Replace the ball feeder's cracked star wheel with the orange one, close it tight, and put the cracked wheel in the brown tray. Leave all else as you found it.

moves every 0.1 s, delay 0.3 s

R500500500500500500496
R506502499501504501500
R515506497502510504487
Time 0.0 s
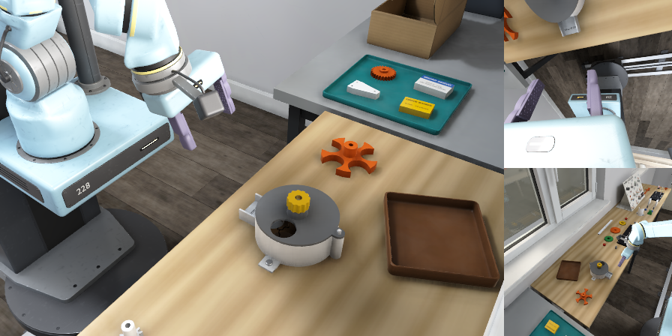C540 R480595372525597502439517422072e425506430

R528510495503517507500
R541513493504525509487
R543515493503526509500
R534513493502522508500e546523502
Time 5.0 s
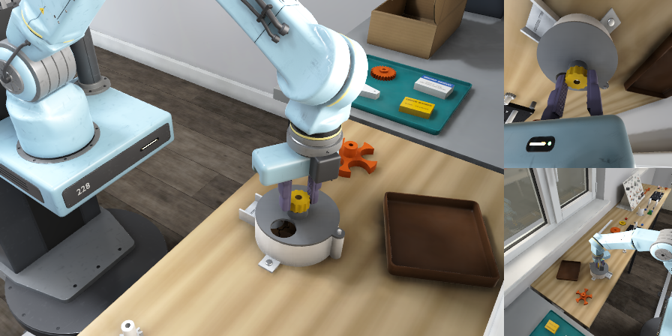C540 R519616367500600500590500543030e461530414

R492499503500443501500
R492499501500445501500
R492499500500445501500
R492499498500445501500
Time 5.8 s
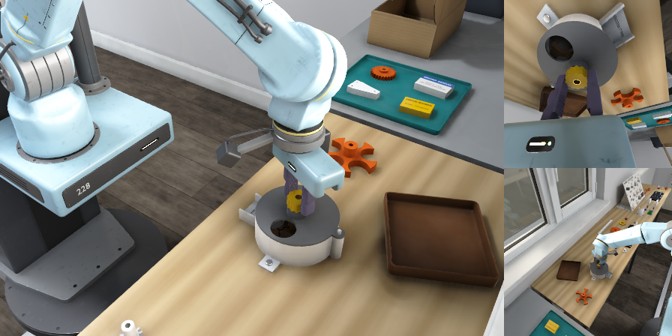C540 R514616369500600500444500583030e449527404

R498499493500448500500
R500499493500448501500
R501499493500451501500
R502499495500461500500
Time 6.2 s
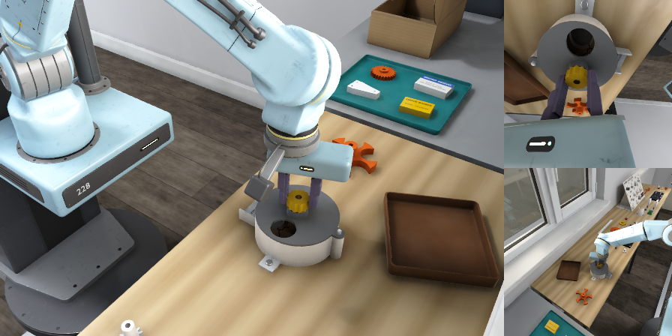C540 R512616367500600500404500527030e445528397

R501499496500473500510e496505490
R499499497500487500500e497503494
R498499498
hold
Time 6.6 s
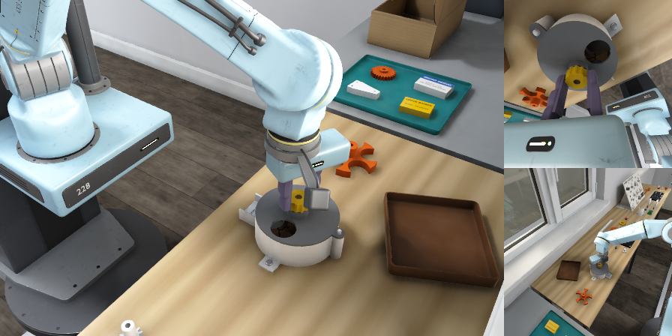C540 R512616364500600500412500453030e442531392

hold
hold
hold
hold
R498501502500517500500
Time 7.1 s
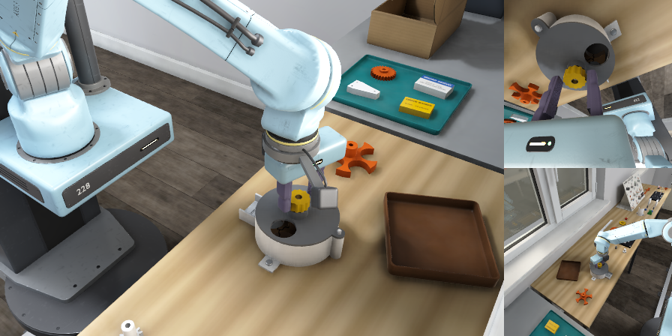C540 R512615363500600500415500447040e441531390

R497501505500534500500
R498500508500544500500
R499500508500549500500
R500499509500552500500
R502500508500552500500
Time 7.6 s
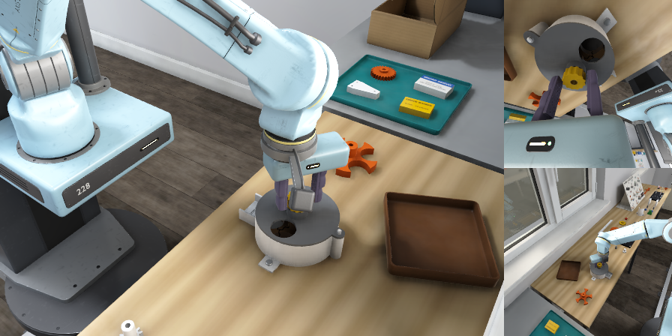C540 R511616364500600500405500470040e442530392

R504500507499553500500
R506500507500553500500
R507499506500553500500
R508499504500555500500
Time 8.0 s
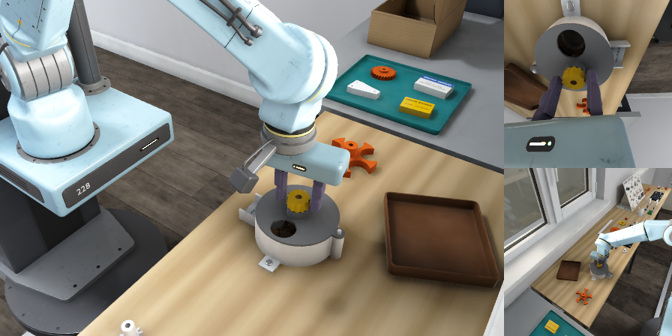C540 R511616368500600500416500554040e445527399

R509500503500555500500
R509500501500555500500
R509500499500555500500
R509500497500555500500
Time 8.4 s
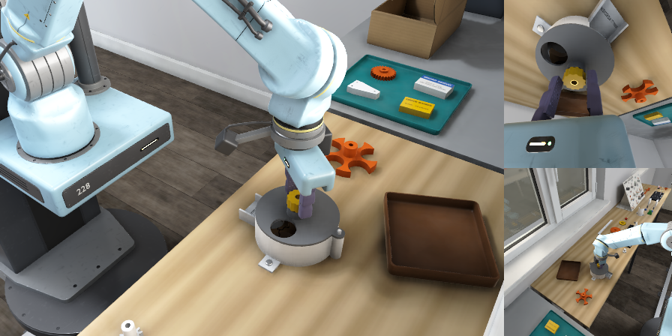C540 R515615370500600500482500598040e450527405

R508501495500555500500
R507501493500555500500
R505500492500555500500
R503500492500555501500
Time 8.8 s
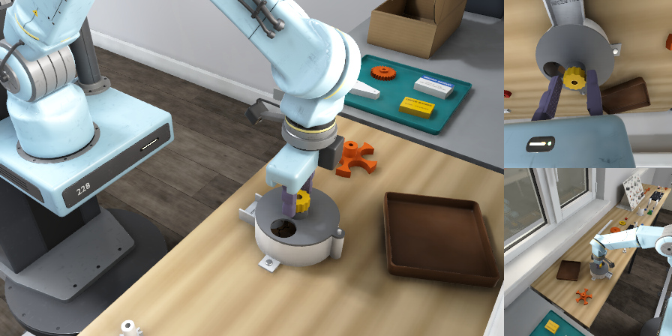C540 R518615370500600500552500585040e456528411

R501500491500555500500
R500500491500556500500
R498500491500555500500
R496501492500554500500
